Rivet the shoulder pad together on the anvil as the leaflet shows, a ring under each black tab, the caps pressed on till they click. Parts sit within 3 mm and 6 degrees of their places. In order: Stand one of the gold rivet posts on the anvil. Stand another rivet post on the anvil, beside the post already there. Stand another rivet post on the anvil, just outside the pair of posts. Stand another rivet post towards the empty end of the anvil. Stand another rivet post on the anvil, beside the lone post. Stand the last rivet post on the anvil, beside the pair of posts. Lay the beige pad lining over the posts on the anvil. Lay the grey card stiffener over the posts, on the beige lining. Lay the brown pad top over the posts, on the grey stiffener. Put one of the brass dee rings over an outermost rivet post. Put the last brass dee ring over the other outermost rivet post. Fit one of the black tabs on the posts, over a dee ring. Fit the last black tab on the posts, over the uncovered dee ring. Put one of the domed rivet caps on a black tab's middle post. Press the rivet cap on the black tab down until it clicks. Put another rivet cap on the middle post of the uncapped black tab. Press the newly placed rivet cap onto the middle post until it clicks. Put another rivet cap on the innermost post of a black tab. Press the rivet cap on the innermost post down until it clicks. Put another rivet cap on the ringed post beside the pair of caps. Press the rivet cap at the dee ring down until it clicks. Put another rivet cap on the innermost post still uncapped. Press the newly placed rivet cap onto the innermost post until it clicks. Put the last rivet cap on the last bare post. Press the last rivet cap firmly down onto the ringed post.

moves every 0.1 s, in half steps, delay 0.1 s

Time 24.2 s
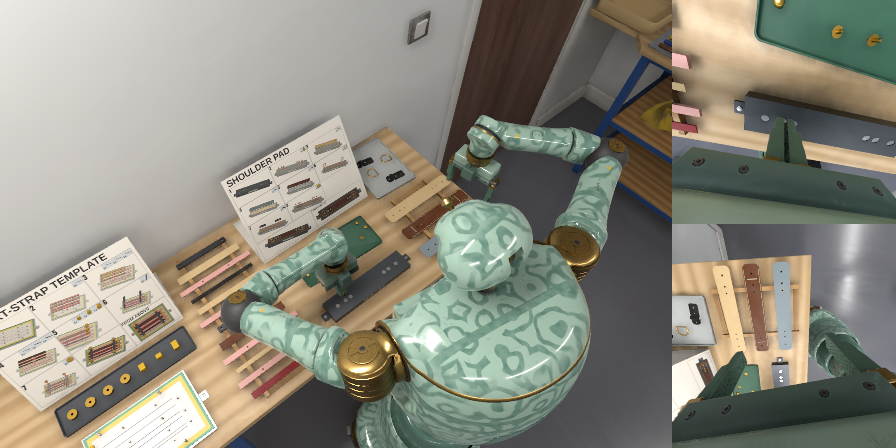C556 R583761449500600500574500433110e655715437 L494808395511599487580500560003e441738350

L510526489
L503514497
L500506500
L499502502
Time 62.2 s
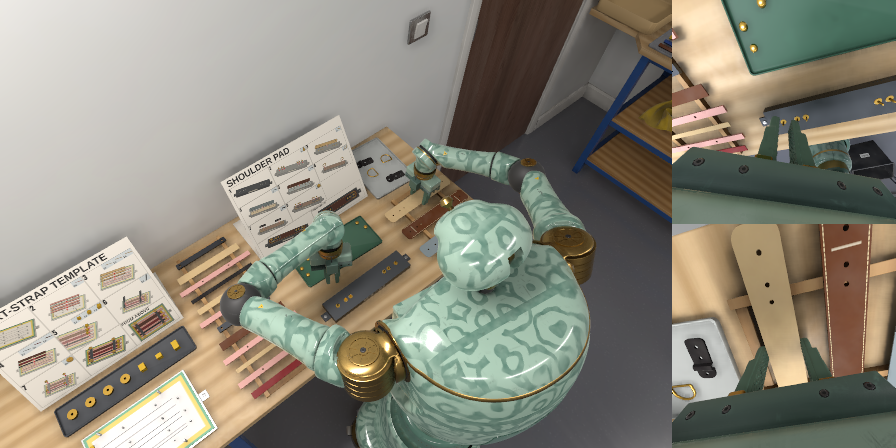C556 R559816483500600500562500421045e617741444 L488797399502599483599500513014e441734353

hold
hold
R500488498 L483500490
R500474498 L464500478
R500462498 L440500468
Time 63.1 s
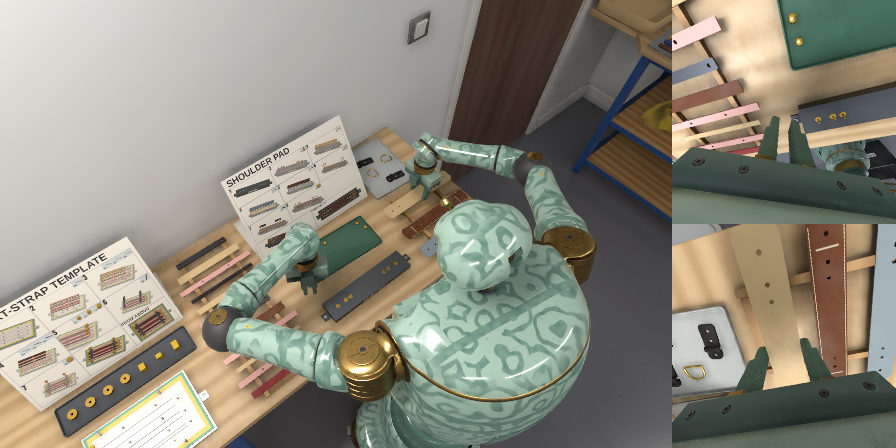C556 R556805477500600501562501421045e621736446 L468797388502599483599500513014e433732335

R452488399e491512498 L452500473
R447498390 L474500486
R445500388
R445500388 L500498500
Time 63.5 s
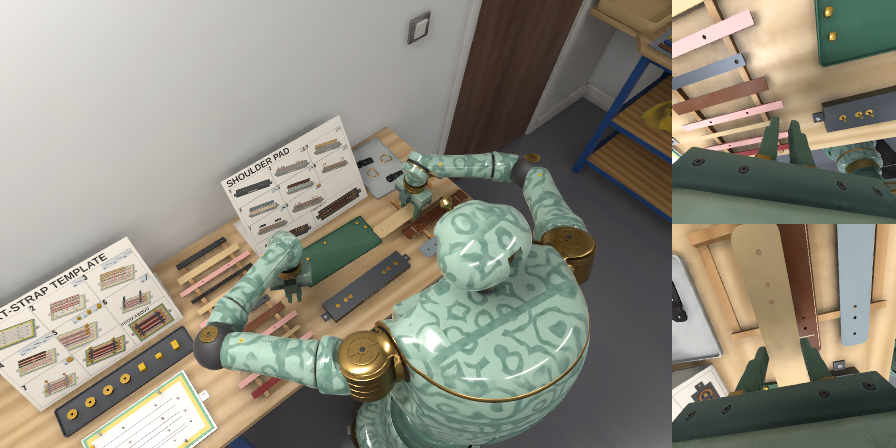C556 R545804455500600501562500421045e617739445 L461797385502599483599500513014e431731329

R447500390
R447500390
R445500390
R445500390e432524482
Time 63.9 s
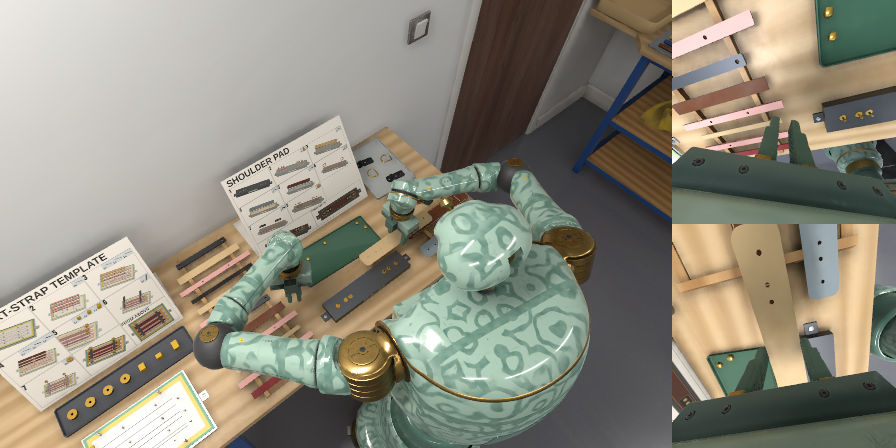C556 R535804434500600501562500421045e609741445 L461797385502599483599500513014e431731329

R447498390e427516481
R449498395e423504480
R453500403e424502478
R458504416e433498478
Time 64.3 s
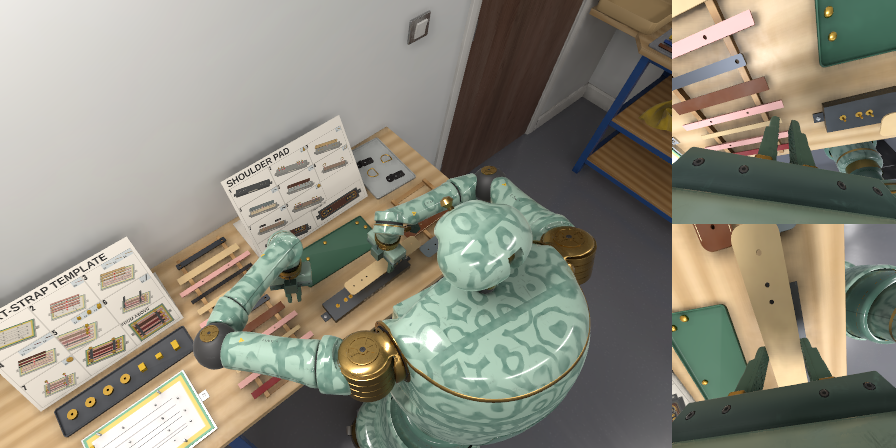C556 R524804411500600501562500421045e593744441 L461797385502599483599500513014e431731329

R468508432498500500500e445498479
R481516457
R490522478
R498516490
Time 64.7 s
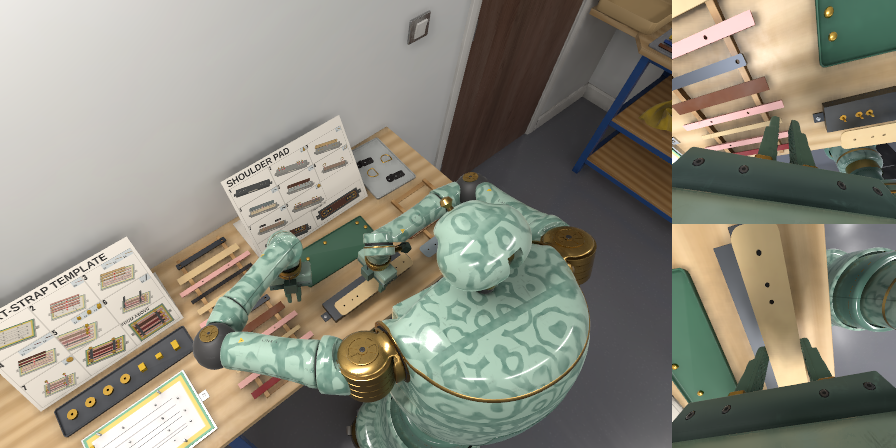C556 R519806399500600500562500421045e581744436 L461797385502599483599500513014e431731329

hold
R500500500
hold
R499500502
R489506515
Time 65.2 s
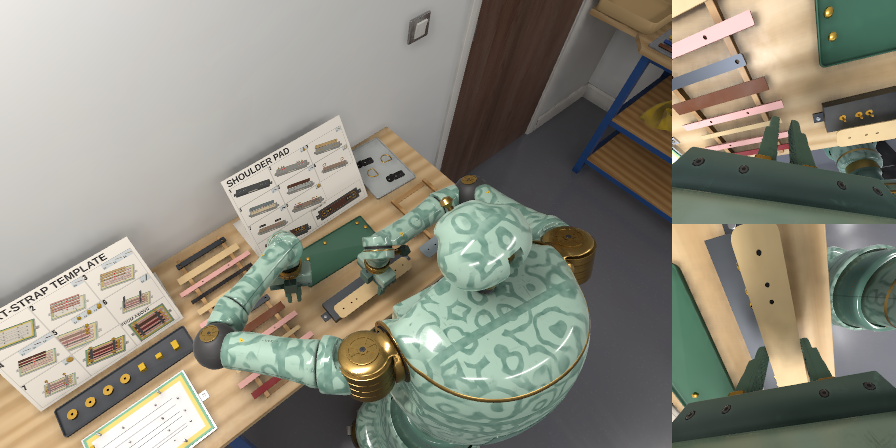C556 R518808398500600500562500421045e581746435 L461797385502599483599500513014e431731329

R478512528
R480512526
R485508516
R493506506
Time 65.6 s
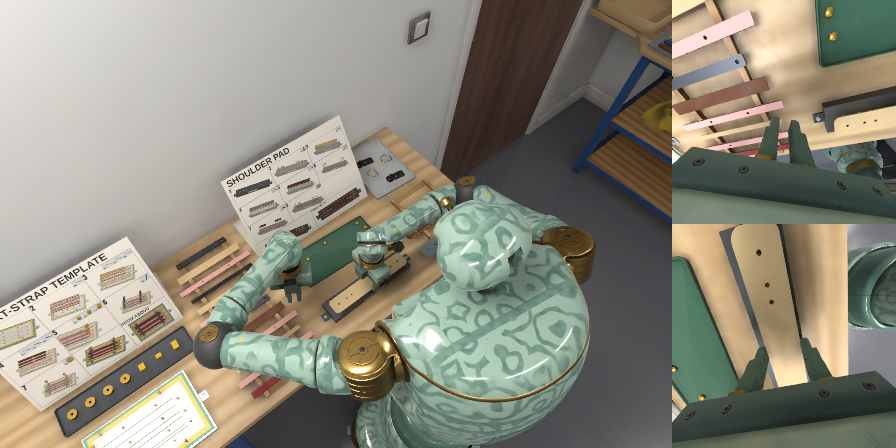C556 R514810403500600500562500421045e579746434 L461797385502599483599500513014e431731329

R498506500
R502510500
R502512500
R502512500
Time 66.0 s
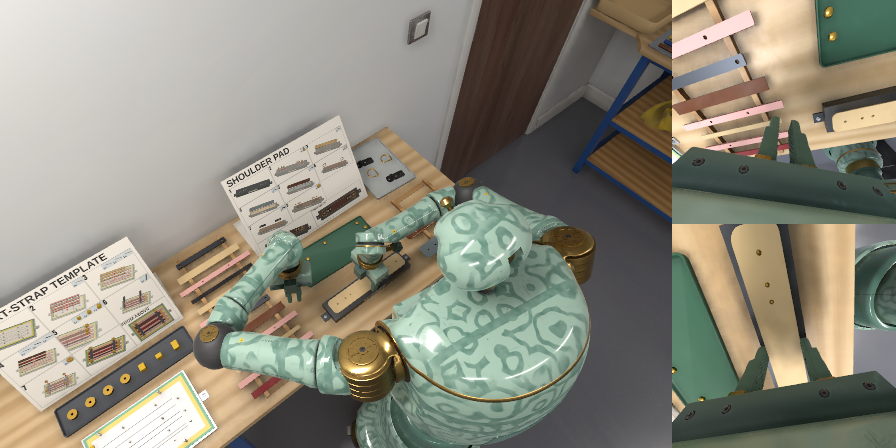C556 R514812403500600500562500421045e579747434 L461797385502599483599500513014e431731329

R500512500
hold
hold
R500502500500500500517
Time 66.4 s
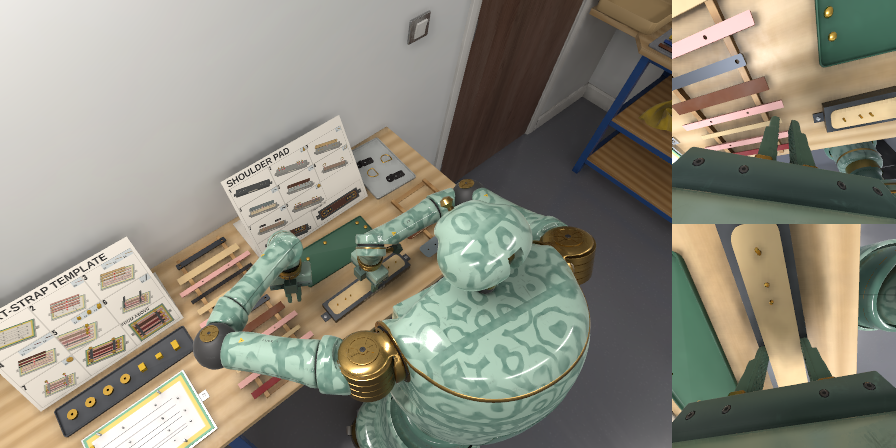C556 R514814404500600500562500421045e579748433 L461797385502599483599500513014e431731329

hold
hold
hold
R502498500
R502484500
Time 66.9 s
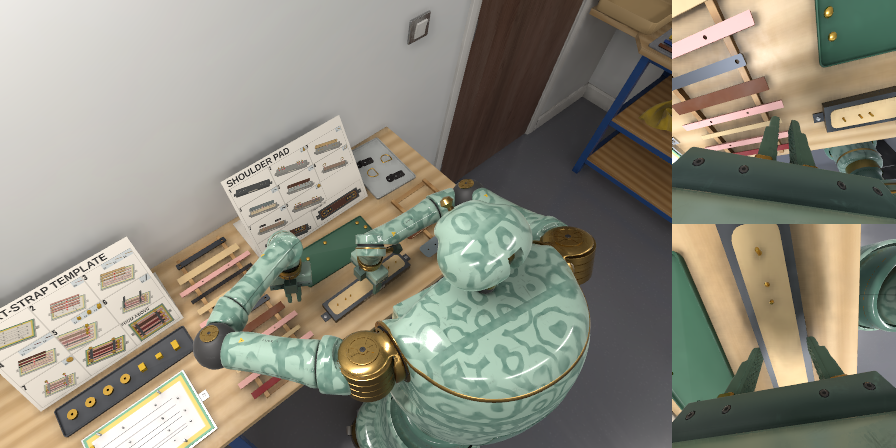C556 R514814404500600500562500421062e579748433 L461797385502599483599500513014e431731329

R502468500
R504460501
R512460505
R534468520
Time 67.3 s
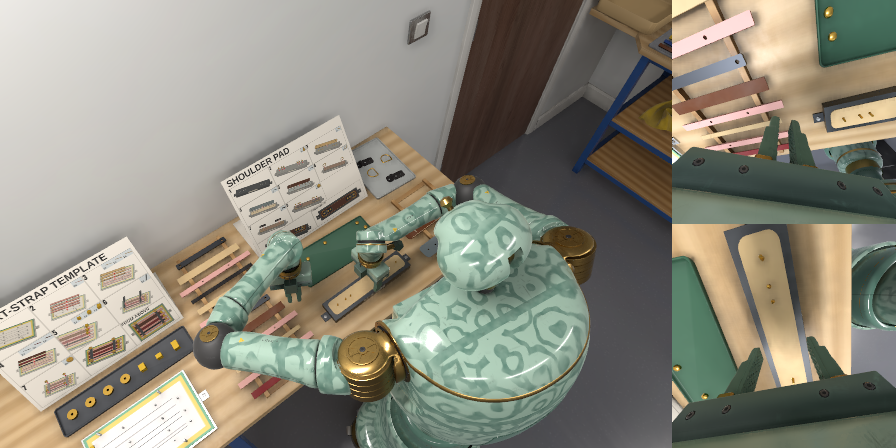C556 R514809404500600500562500421062e580745435 L461797385502599483599500513014e431731329

R559478539e561488530
R581488552
R593496559
R598500562
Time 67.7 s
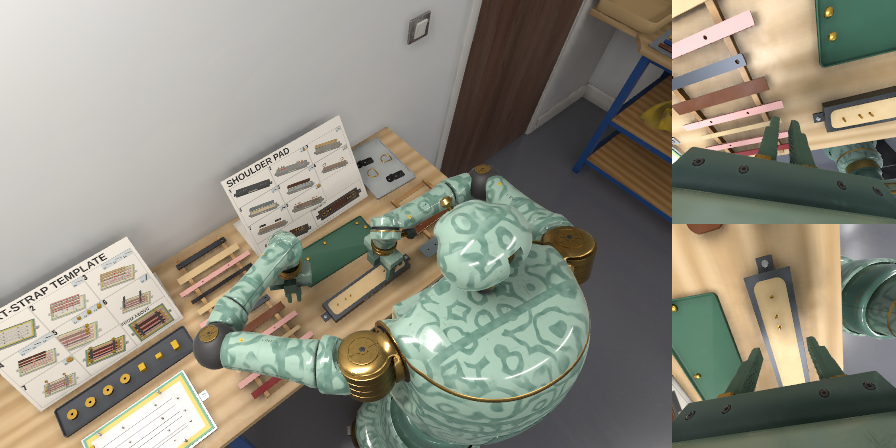C556 R528804413500600500562500421062e597740443 L461797385502599483599500513014e431731329

R601500563
R601500563
R601500563
R601500563
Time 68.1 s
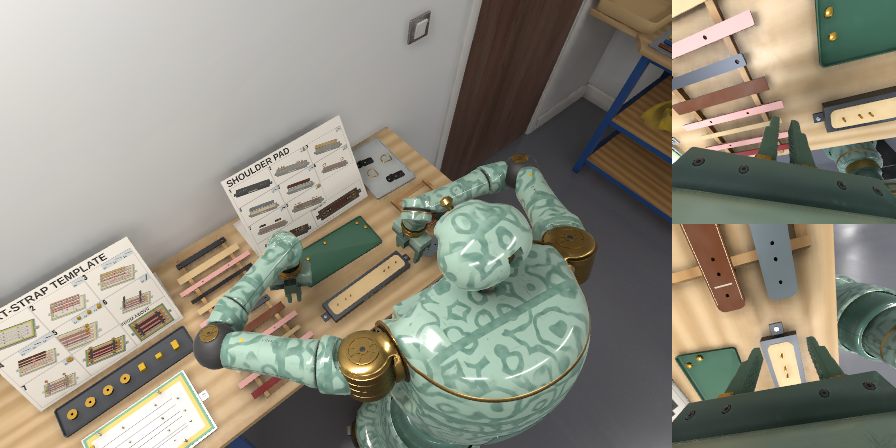C556 R546804425500600500562500421062e616737446 L461797385502599483599500513014e431731329

R601500563502502500500
R595500558
R586504553
R571514546500500498500
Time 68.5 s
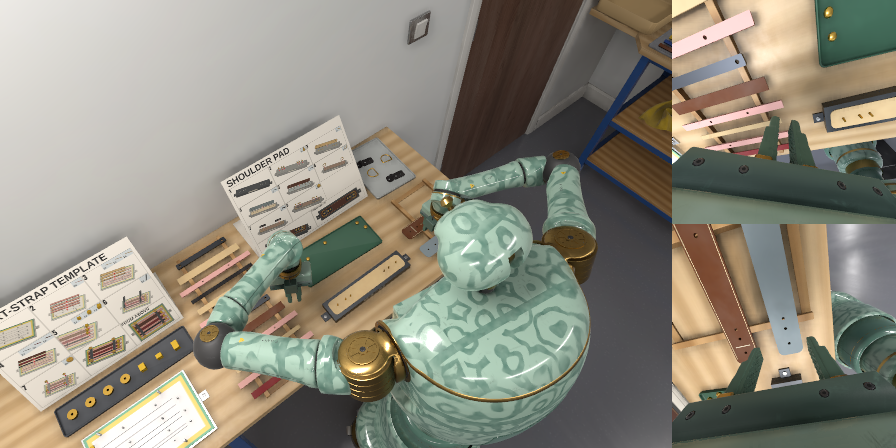C556 R570804440499600500561501421062e643731441 L461797385502599483599500513014e431731329

R554522534 L500500498
R532528519
R512530507
R502520501
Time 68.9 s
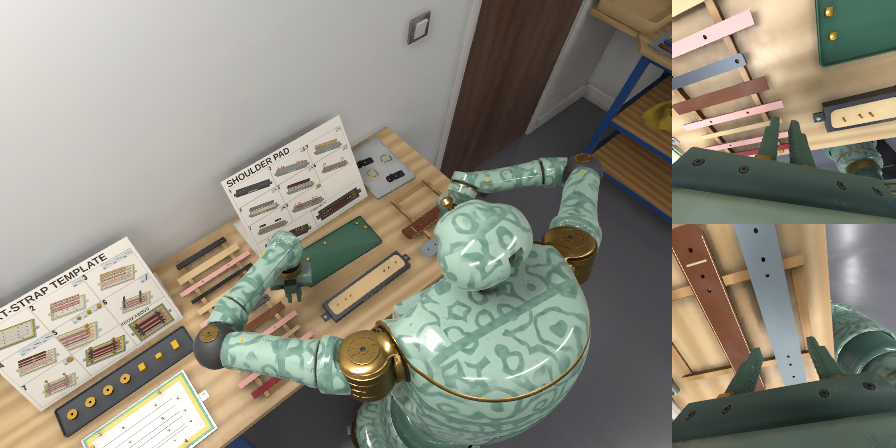C556 R579808446500600500561500421062e648731439 L461797385502599483599500513014e431731329

hold
hold
hold
hold
R505508505
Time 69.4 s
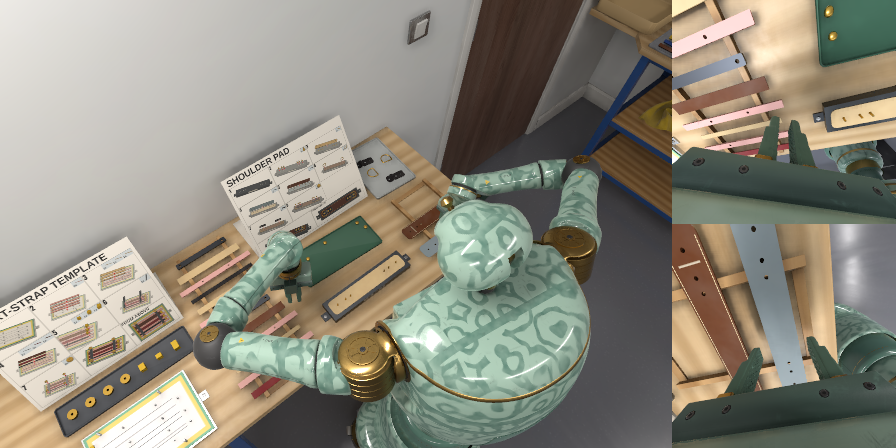C556 R579811446500600500561500421062e648733439 L461797385502599483599500513014e431731329

R510516508
R510520506
R505522503
R500518500
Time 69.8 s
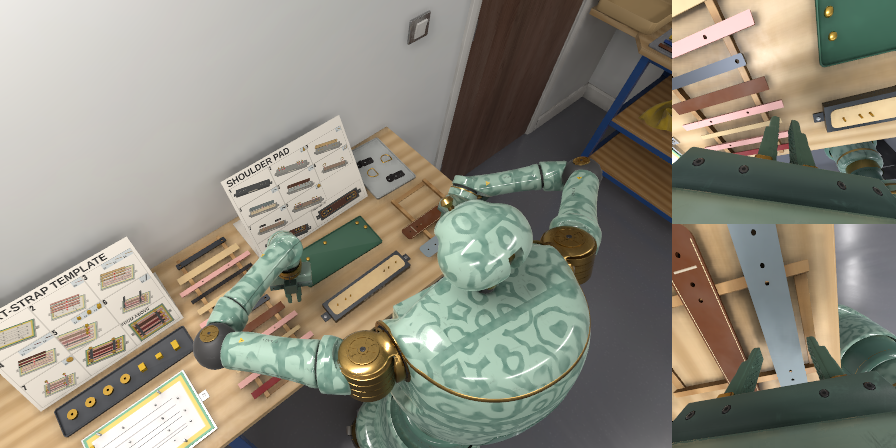C556 R581814447500600500561500421062e648734438 L461797385502599483599500513014e431731329

R500512498
hold
hold
R500498500500500500460
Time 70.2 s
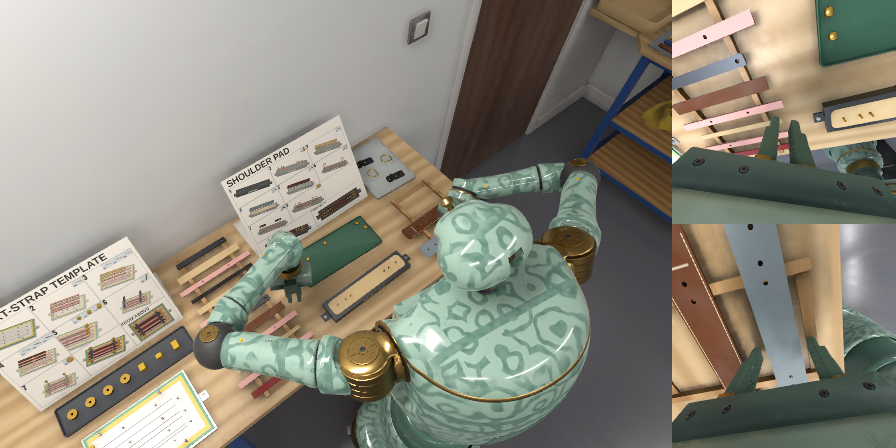C556 R581817447500600500561500421062e648735438 L461797385502599483599500513014e431731329

R500498500500500500460
R500500500500500500460
R500500500500500500490
R500500500500500500490
R500500500500500500490
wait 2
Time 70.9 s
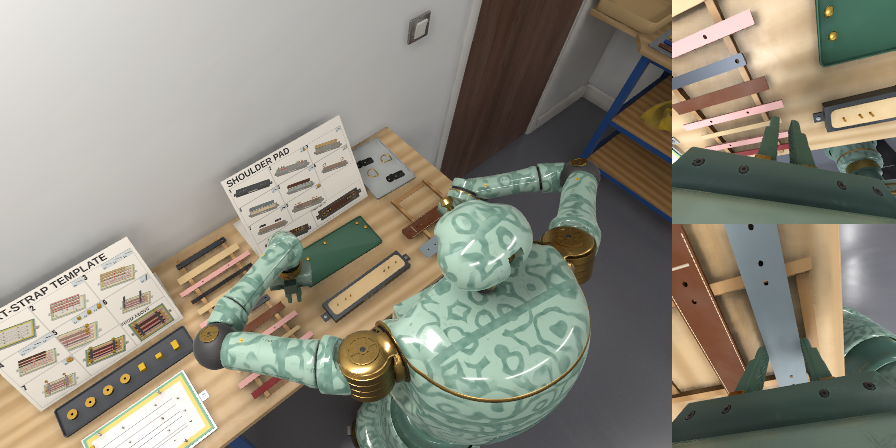C556 R581817448500600500561500421045e648735438 L461797385502599483599500513014e431731329

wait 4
R501488498
R501474498
R500462498
R495456495
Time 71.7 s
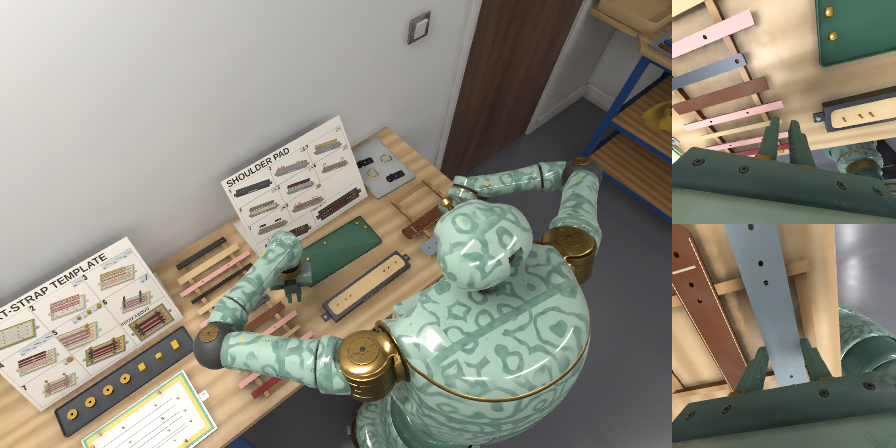C556 R581812447500600500561500421045e649733438 L461797385502599483599500513014e431731329

R475456482
R451460463
R426474442
R410488430
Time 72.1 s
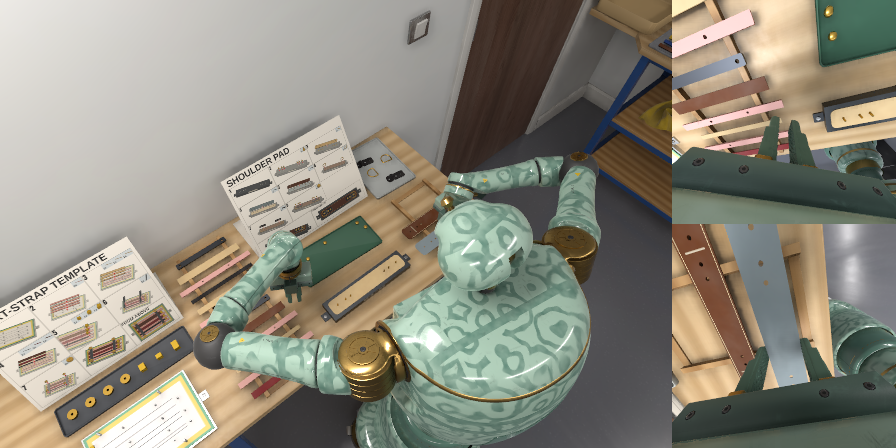C556 R571804440500600500561500421045e642732442 L461797385502599483599501513014e431731329

R404496423
R404498423
R404500423
R404500423e388530499
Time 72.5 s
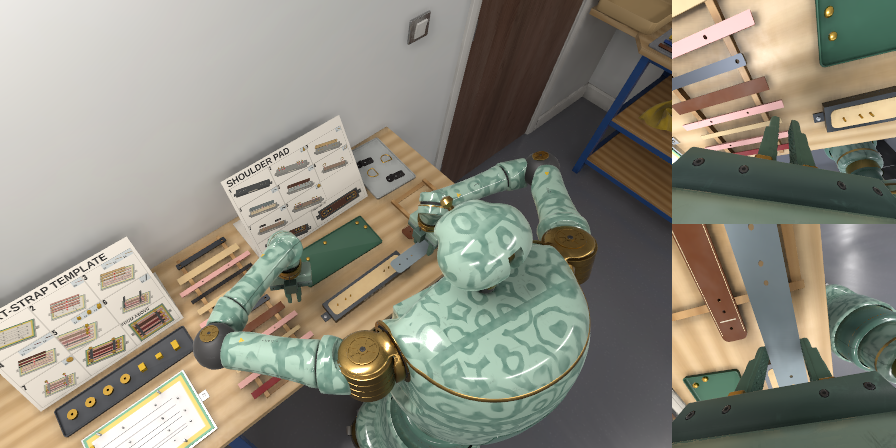C556 R553804426501600500561500421045e625736445 L461797385502599483599501513014e431731329

R405498425e388530489
R405498425
R410500428
R417502432
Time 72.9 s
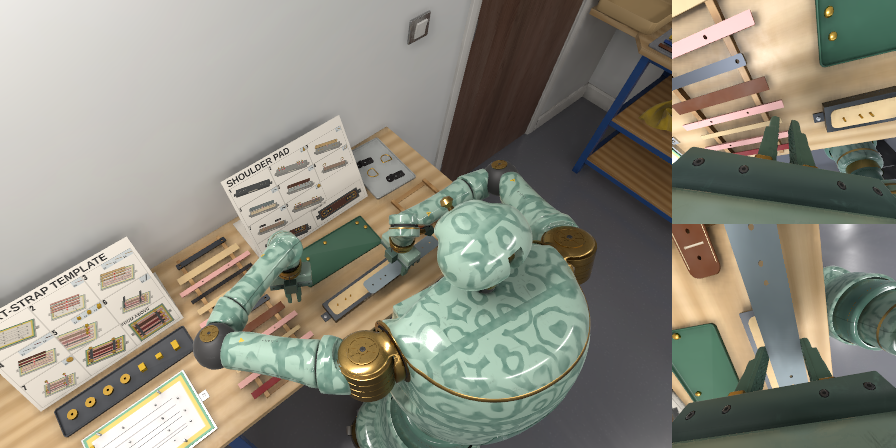C556 R533804410501600500561500421045e600741443 L461797385502599483599501513014e431731329

R430508443
R446516456
R468526473
R487530489
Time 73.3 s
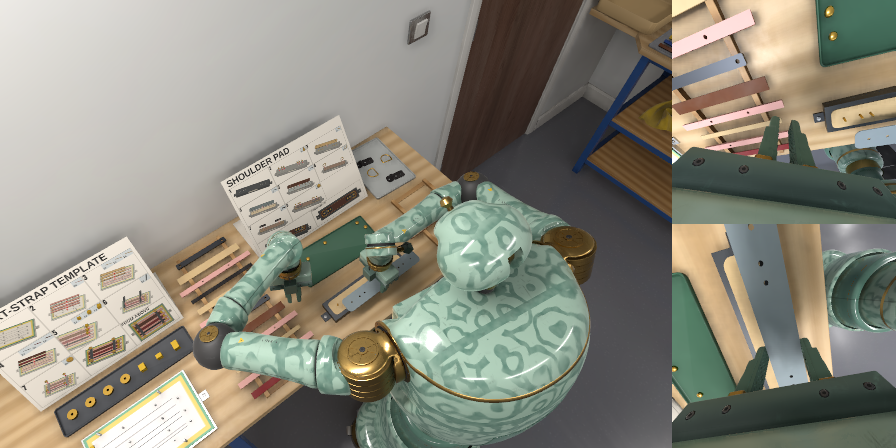C556 R519806398501600500561500421045e582744436 L461797385502599483599500513014e431731329

R498520499
hold
hold
hold
R488500517
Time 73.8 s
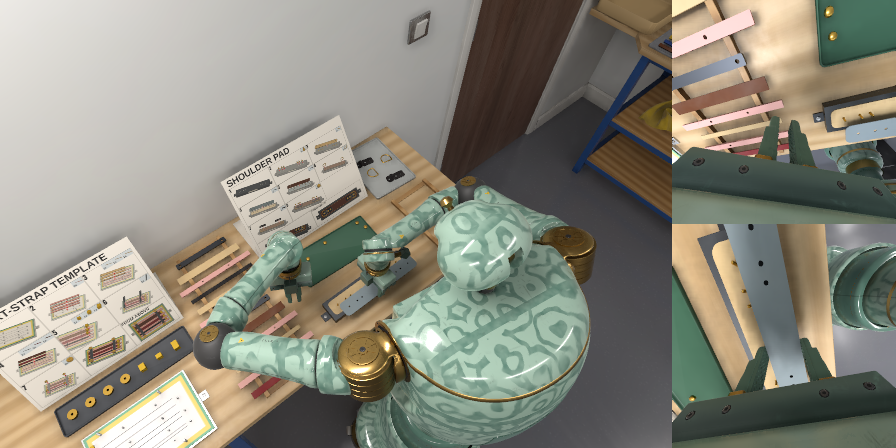C556 R518810398500600500561500421045e580746435 L461797385502599483599500513014e431731329

R475502533498500500500
R476504529
R486506518
R496506507
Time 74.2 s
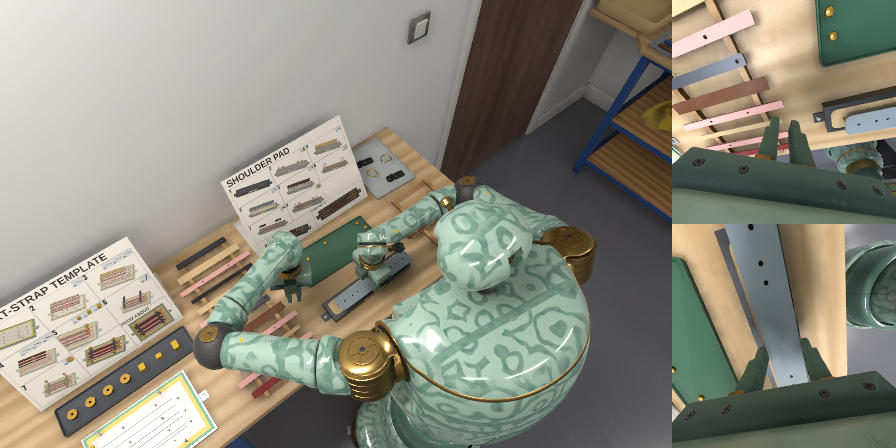C556 R515810402500600499561499421045e579746434 L461797385502599483599500513014e431731329

R499506502
R500508500
R500512500
R502516500
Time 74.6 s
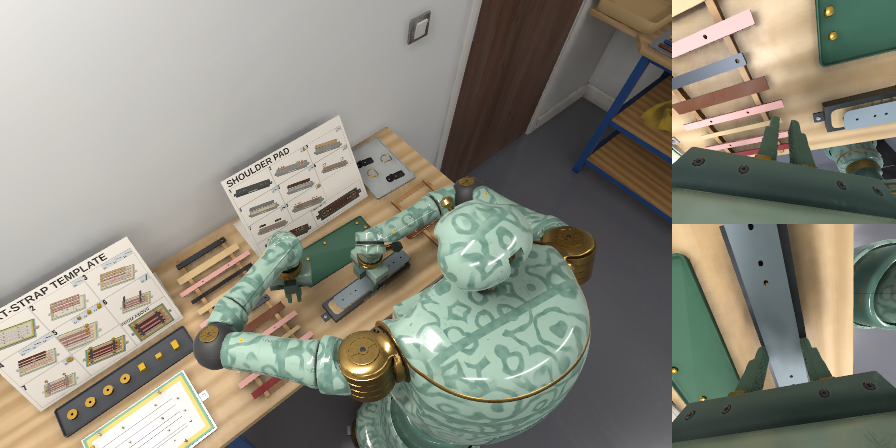C556 R514811403500600500561500421045e579746434 L461797385502599483599500513014e431731329

R502520500
hold
R502520500
hold
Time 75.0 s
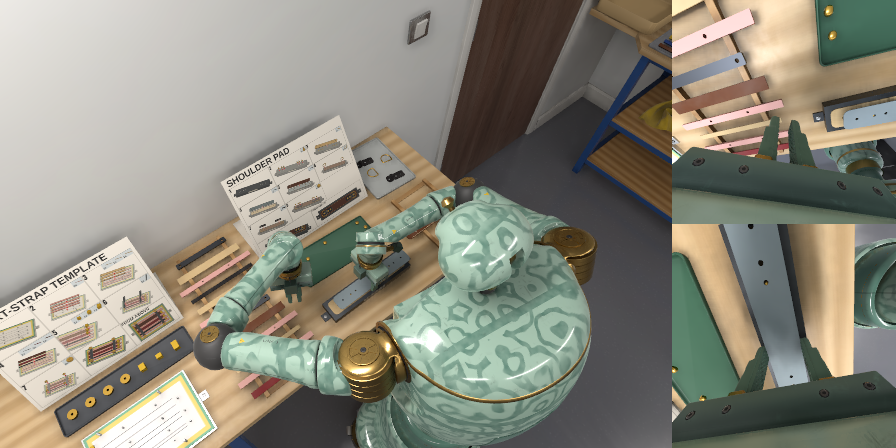C556 R514812403500600500561500421045e579746434 L462797385502599483599501513014e431731329

hold
R502512500
R502506500
R502498500
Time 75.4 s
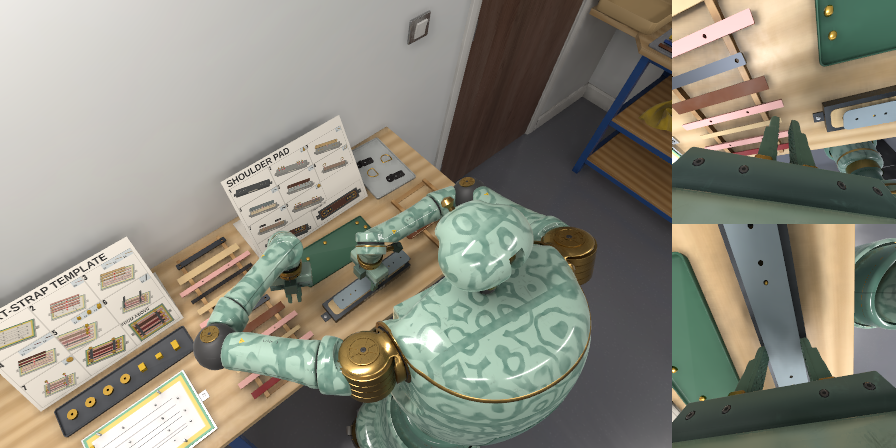C556 R514812403500600500561500421045e579746434 L462797385502599483599500513014e431731329

R502494500
R495494495
R487496489
R484498487
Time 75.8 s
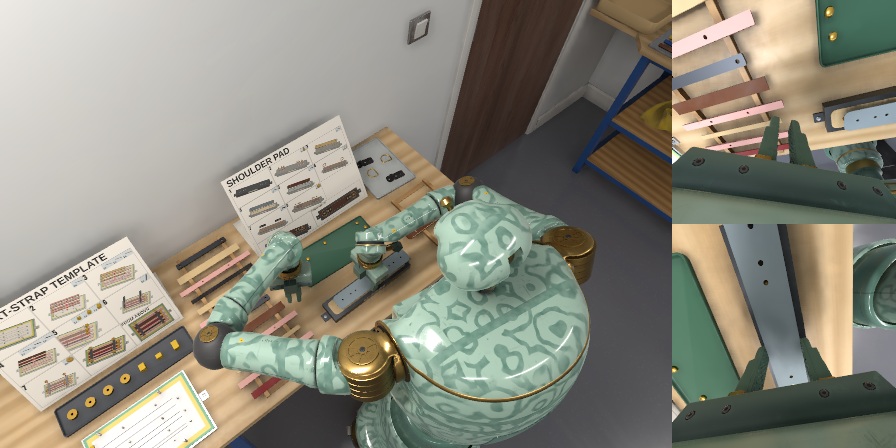C556 R513811403500600499561500421045e579746434 L461797385502599483599500513014e431731329

R484500487500500502500
R490500492
hold
hold
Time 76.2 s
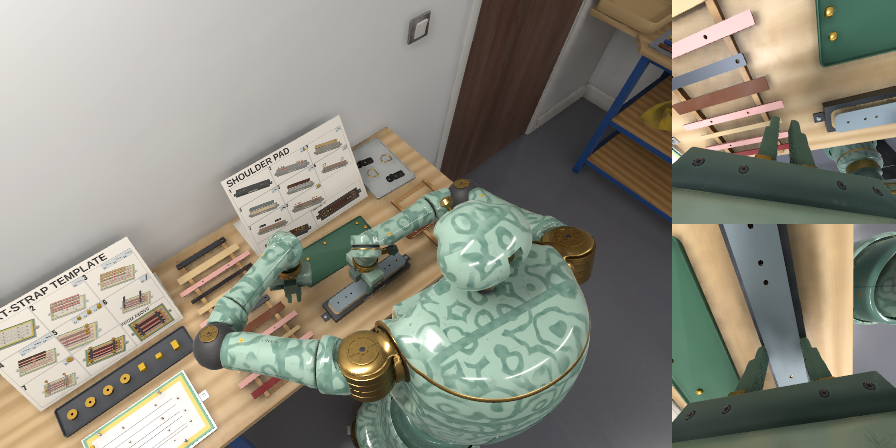C556 R510811401499600500561500421045e576746432 L461797385502599483599500513014e431731329

hold
R500500498
R499502496
R499504496
R500506498
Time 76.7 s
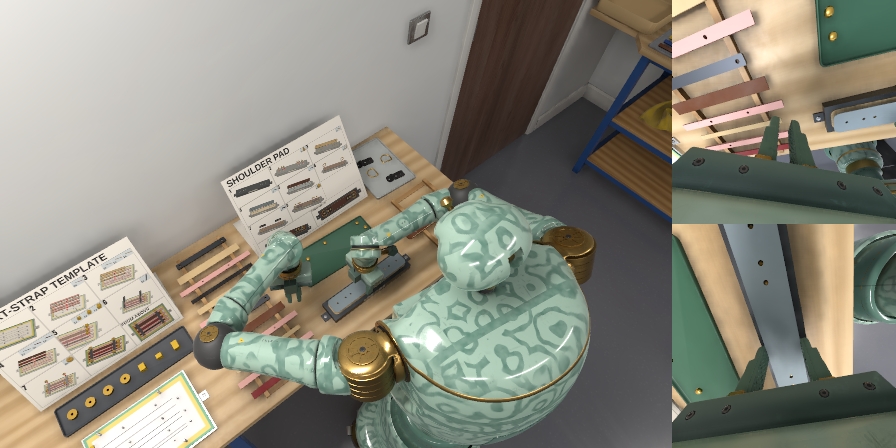C556 R510811400499600500561500421045e575746432 L461797385502599483599500513014e431731329

R502506500
R502506500
hold
R500500500
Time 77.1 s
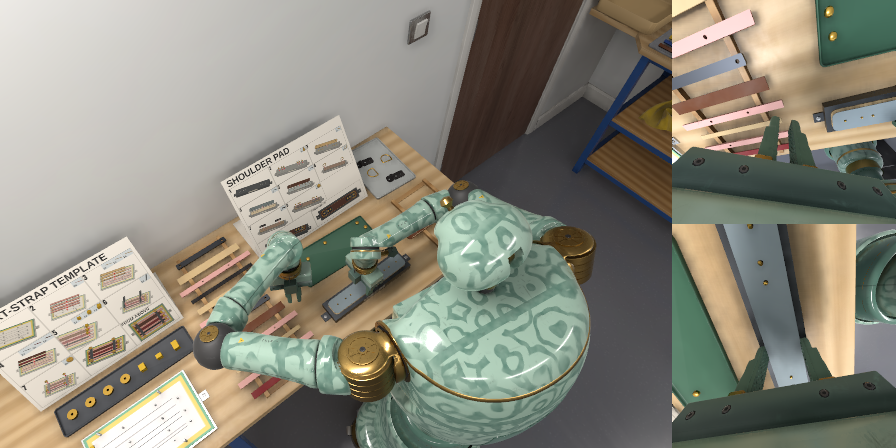C556 R510813400499600500561500421045e575747432 L461797385502599483599500513014e431731329

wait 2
R500502500
R500504500
R500506500
R500504500
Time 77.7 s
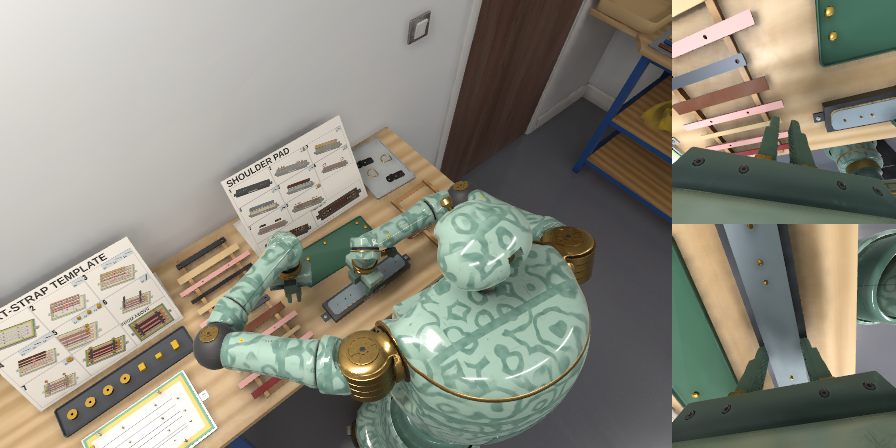C556 R510814400499600500561500421045e575747431 L461797385502599483599500513014e431731329

R502502500
hold
hold
R502502500500500500517
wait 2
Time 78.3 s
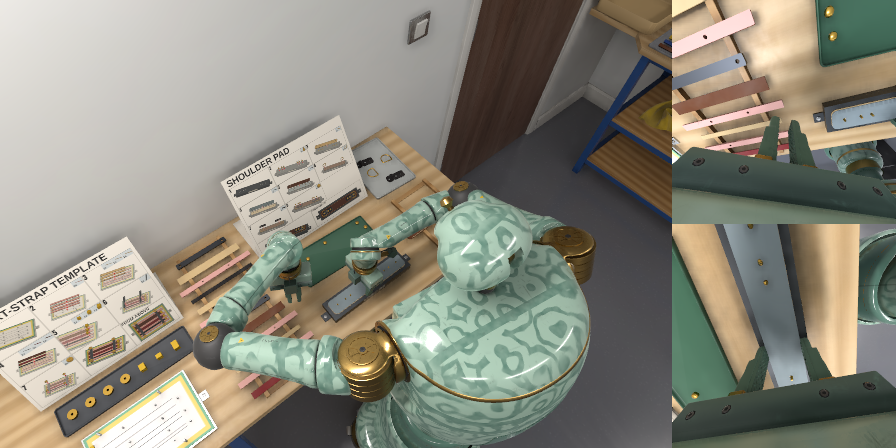C556 R510814400499600500561500421061e576748431 L461797385502599483599500513014e431731329

hold
R500490498 L493498496
R500474498 L476498487
R500462502 L464498480
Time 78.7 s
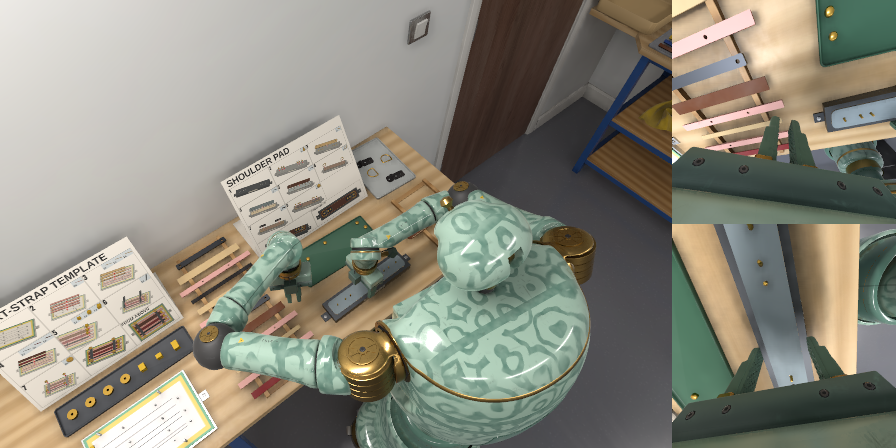C556 R510813400499600500561500421062e575746432 L460797384502599483599500513014e431730327

R505460505 L459500477500500498500
R519464518 L466500482
R539474540
R559484563
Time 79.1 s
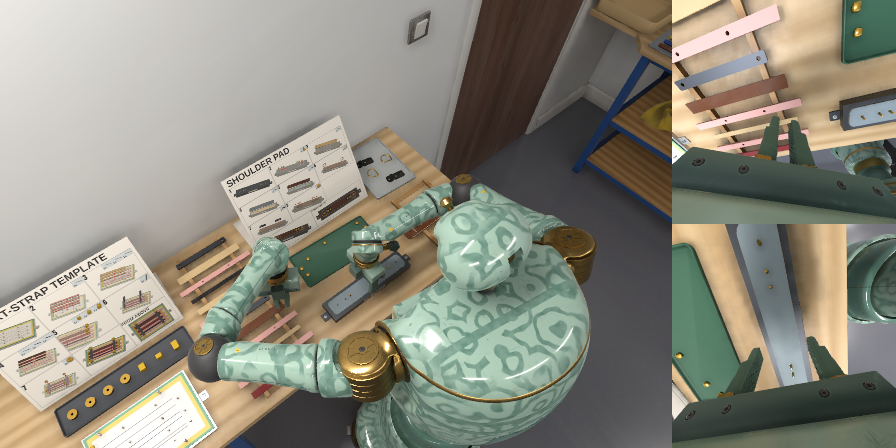C556 R512806402499600500561500421062e577742435 L453797380503598483599500513014e430730322

R573494576
R579498583e593492534
R581500585
R583500584
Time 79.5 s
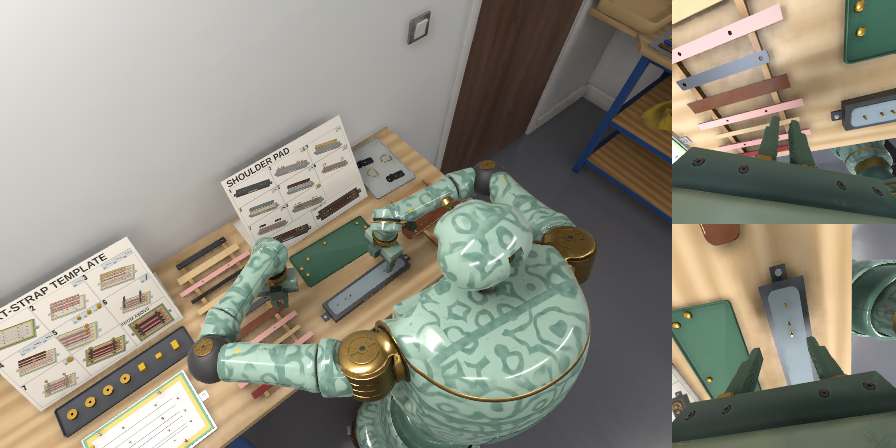C556 R528804420499600499561500421062e599739444 L453797380503598483599500513014e430730322

R584498586
R582500587
R581500585
R581498585501500498500
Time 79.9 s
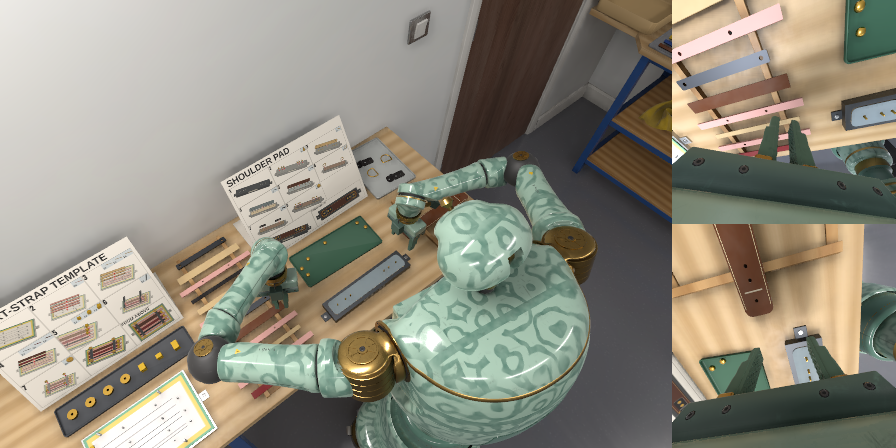C556 R543804436499600499561500421062e615736446 L453797380503598483599500513014e430730322

R581498585
R579500583
R575502578
R564508566
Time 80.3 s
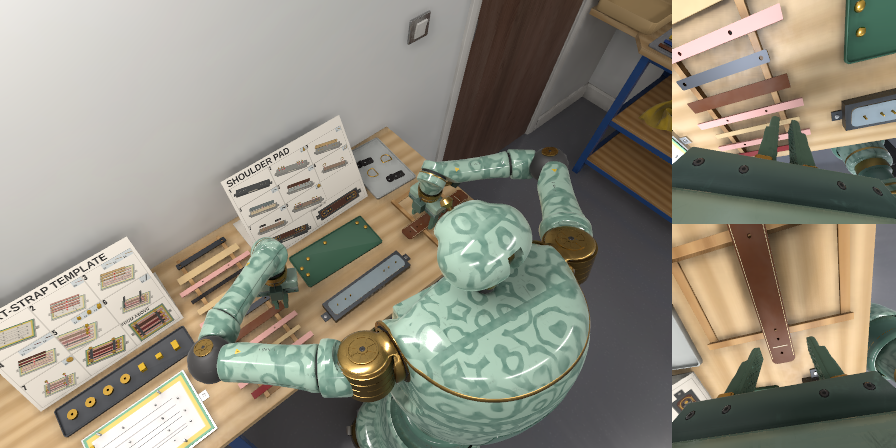C556 R562804457500600499561500421062e633731445 L453797380503598483599500513014e430730322

R553518553
R534526537
R517532516
R505526503
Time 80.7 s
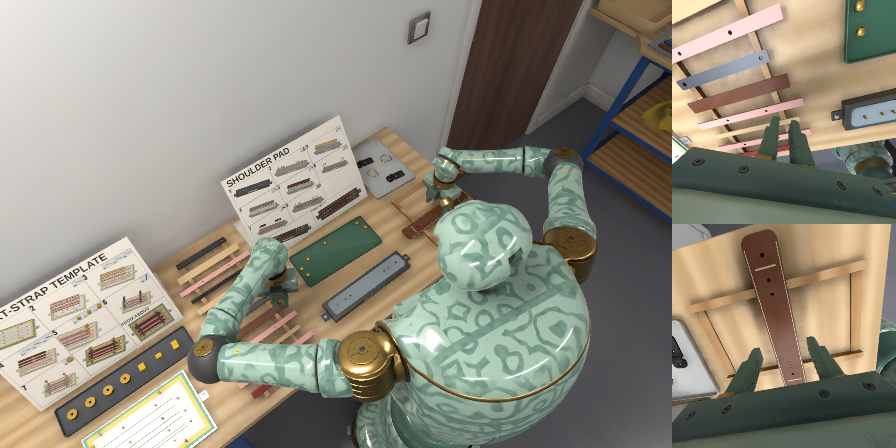C556 R571808467500600499561500421062e637732443 L453797380503598483599500513014e430730322

R500512500
L500498498
hold
hold
hold
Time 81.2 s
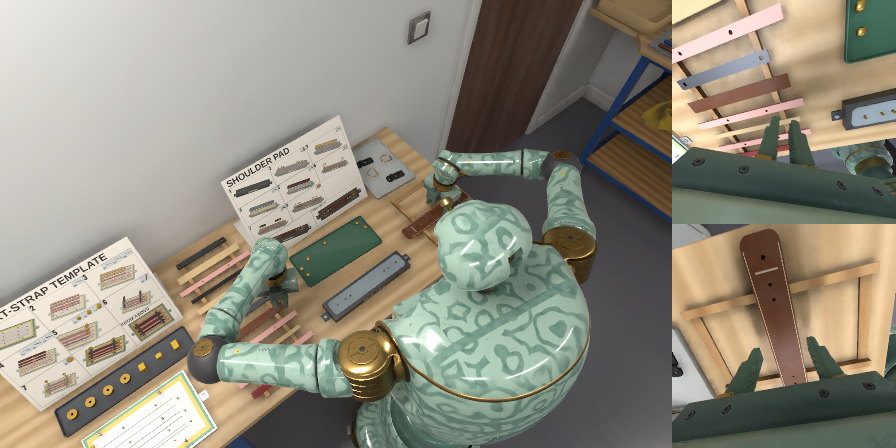C556 R571811467500600500561500421062e636733443 L453797380503598483599500513014e430730322

R501518498
R501534496502500500500
R501530496 L500500500
R500514498
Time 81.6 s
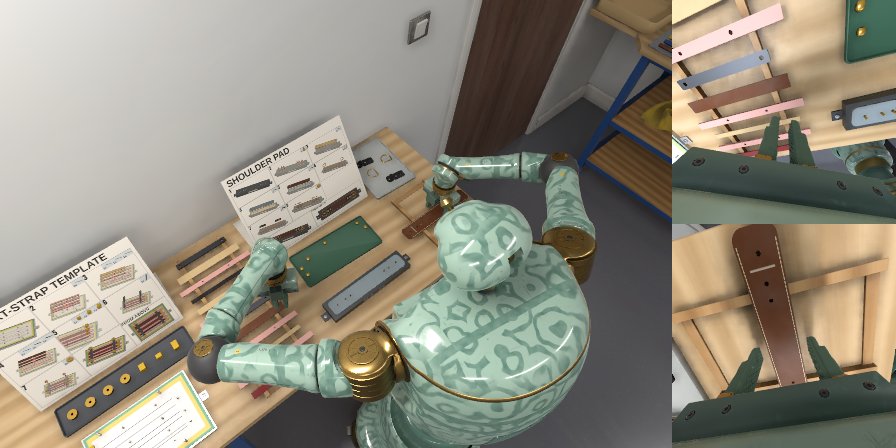C556 R571815467500600500561500421062e636735443 L453797380503598483599500513014e430730322

hold
R500500500
R500500500500500500460
R500500500500500500460
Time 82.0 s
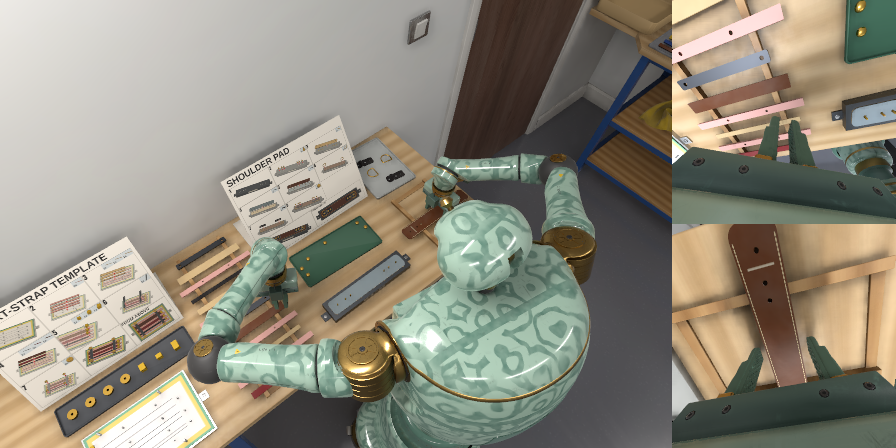C556 R571817467500600500561500421050e635736443 L452797380503598483599500513014e430730322

R502498500500500500460
R502498500500500500490
R500498500500500500490
R500498500500500500490
hold
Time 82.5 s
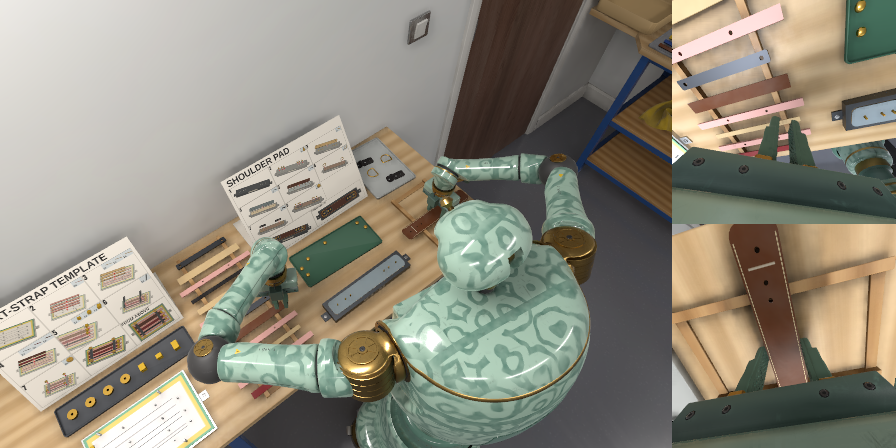C556 R572816467500600500561500421045e635736443 L452797380503598483599500513014e430730322

hold
R500500498
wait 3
R500486500
R500474500
R500464500
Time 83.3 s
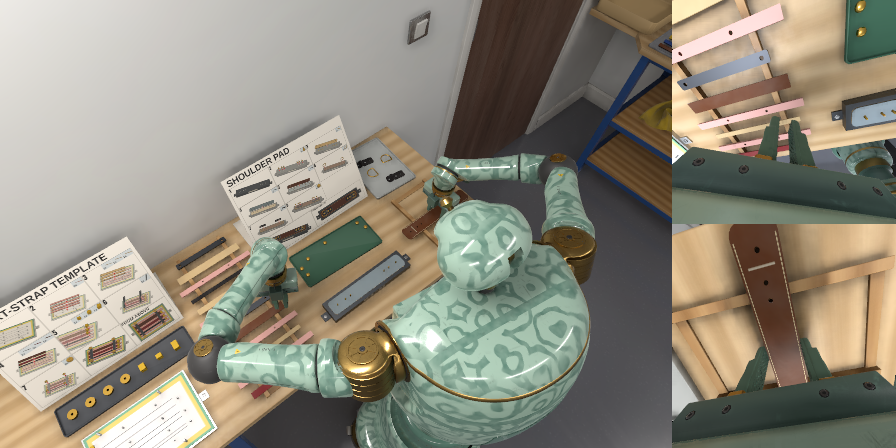C556 R571816467500600500561500421045e636735443 L452797380503598483599500513014e430730322

R497458495
R484456477
R466460455
R448472433
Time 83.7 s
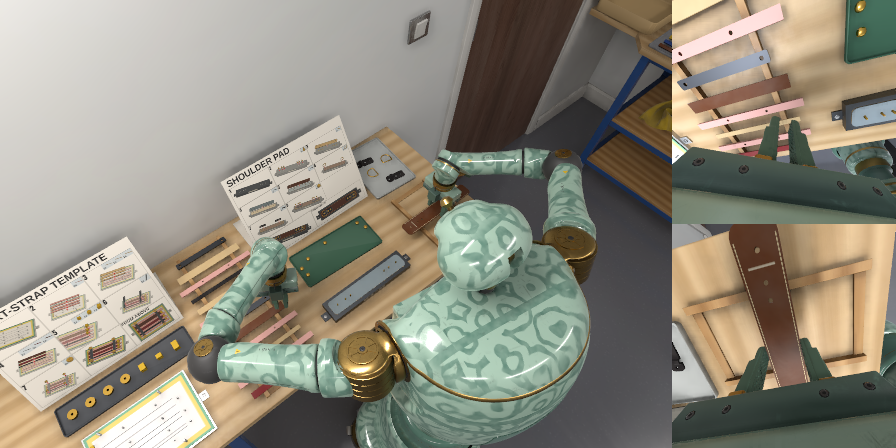C556 R569806463500600501561500421045e636731444 L453797380503598483599500513014e430730322

R433486416
R428496409
R427498407e437524505
R429500407
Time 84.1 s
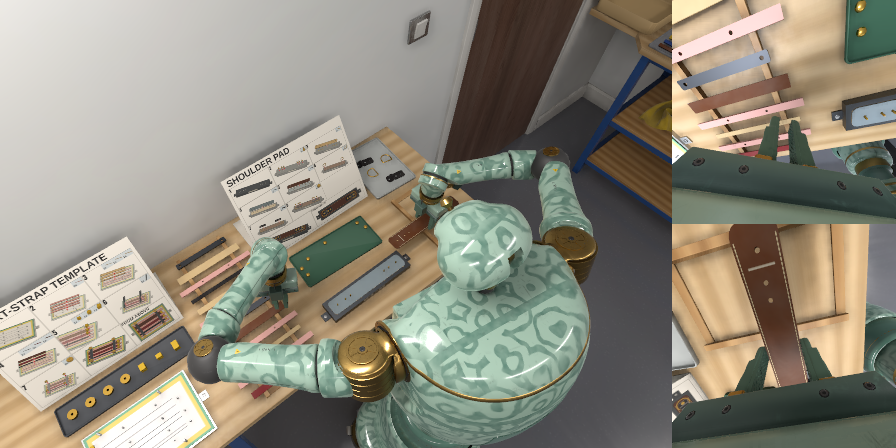C556 R557804448501600501561500421045e628732446 L452797380503598483599500513014e430730322

R428500405
R427500407
R427498407
R427498407
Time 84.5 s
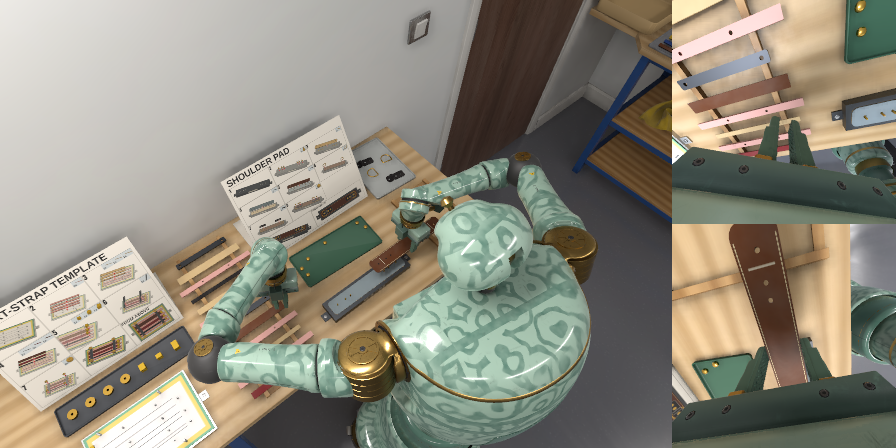C556 R540804426501600501561500421045e606738445 L452797380503598483599500513014e430729322

R429500407
R432502412
R439502421
R448506435
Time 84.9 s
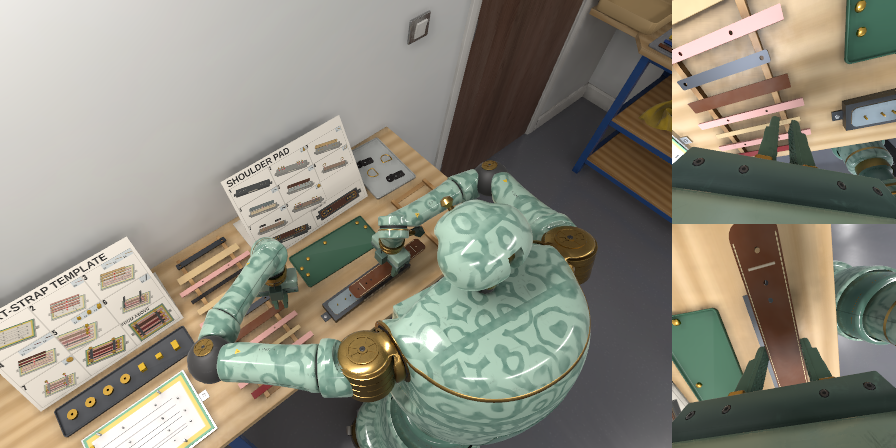C556 R527804409501600501561500421045e591740441 L452797380503598483599500513014e430729322

R460514446e451524471
R477522467
R490526486
R497518497
